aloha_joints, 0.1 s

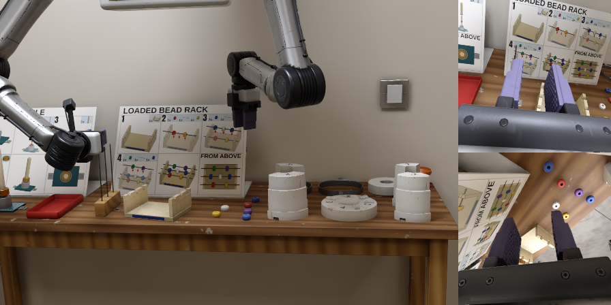R joints -23 13 -21 128 3 -102 80, 219 -169 1089, 0 0 -100, -82 -57 0, 41. L joints -8 45 -109 98 -105 -105 -58, 29 218 1100, 98 -17 0, -17 -98 0, 30. Torso joints 717. Base. Camera -1513 -199 1379, 98 4 -21, 4 -100 -4
[-0.135, 0.780, -1.898, 1.707, -1.833, -1.825, -1.007, 0.31, -0.398, 0.224, -0.368, 2.232, 0.057, -1.780, 1.396, 0.43, 0.717, 0.000, 0.000, 0.000]

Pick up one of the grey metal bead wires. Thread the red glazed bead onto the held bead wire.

[-0.134, 0.778, -1.897, 1.707, -1.833, -1.825, -1.008, 0.31, -0.397, 0.225, -0.367, 2.232, 0.057, -1.781, 1.396, 0.43, 0.717, 0.003, 0.023, -0.061]
